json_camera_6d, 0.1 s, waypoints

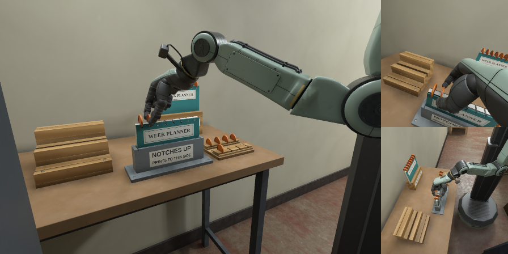R -121 -31 619, -41 90 15, -45 -35 82, 19, tips 19 30 149, 20 81 150, 9 54 75, -14 51 67. Base. Camera 1112, -1 -96 -27
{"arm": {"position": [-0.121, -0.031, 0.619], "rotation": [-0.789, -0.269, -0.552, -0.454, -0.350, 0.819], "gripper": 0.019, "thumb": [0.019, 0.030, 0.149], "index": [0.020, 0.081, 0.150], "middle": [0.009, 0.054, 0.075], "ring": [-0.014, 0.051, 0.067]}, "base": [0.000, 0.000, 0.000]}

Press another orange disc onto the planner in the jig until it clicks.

{"arm": {"position": [-0.121, -0.028, 0.620], "rotation": [-0.789, -0.269, -0.552, -0.454, -0.350, 0.820], "gripper": 0.003, "thumb": [0.020, 0.040, 0.147], "index": [0.021, 0.070, 0.148], "middle": [0.009, 0.054, 0.076], "ring": [-0.014, 0.051, 0.067]}, "base": [0.000, 0.000, 0.000]}
